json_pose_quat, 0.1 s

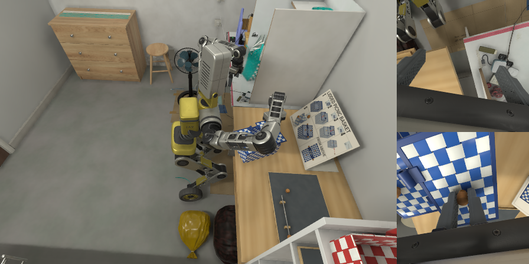R 394 -163 162, 4 -21 -98, 98 20 0, 16. L 248 263 191, -3 2 -100, 58 81 0, 110. Base. Camera -78 -862 1068, 5 62 -79, 100 -7 1
{"right": {"position": [0.394, -0.163, 0.162], "rotation": [0.082, 0.629, 0.770, -0.066], "gripper": 0.016}, "left": {"position": [0.248, 0.263, 0.191], "rotation": [0.016, -0.305, -0.952, -0.005], "gripper": 0.110}, "base": [0.000, 0.000, 0.000]}

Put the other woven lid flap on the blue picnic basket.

{"right": {"position": [0.388, -0.153, 0.142], "rotation": [0.078, 0.627, 0.773, -0.064], "gripper": 0.000}, "left": {"position": [0.248, 0.262, 0.191]}}
